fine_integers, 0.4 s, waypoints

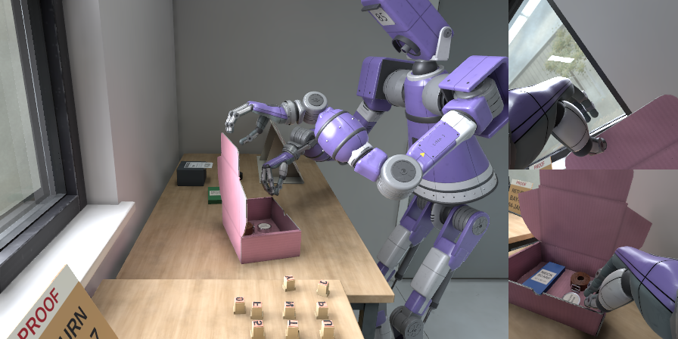R 489 -127 112, 18 42 -89, 98 -6 17, 0, tips 15 40 125, 21 51 126, 4 50 126, -13 51 122. L 652 -14 336, 69 -6 -72, -72 7 -69, 36, tips 15 -21 125, 21 -72 126, 4 -72 125, -12 -73 122. Base. Camera 945 968 569, -32 -90 -31, -95 33 2
48877,-12673,11159,-20658,-20270,-6363,0,1471,3995,12504,2145,5148,12591,369,5039,12585,-1260,5106,12159,65188,-1362,33624,-17001,18668,-7503,3616,1490,-2114,12457,2097,-7226,12556,400,-7235,12546,-1217,-7276,12170,0,0,0

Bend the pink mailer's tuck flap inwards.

48911,-12679,9637,-20664,-20307,-6369,0,1567,4694,12220,2087,4664,12403,419,4783,12379,-1257,5141,12153,66871,-1478,30152,-17140,18179,-7561,3596,1501,-2091,12459,2095,-7230,12553,403,-7239,12543,-1214,-7280,12167,9,-1,1
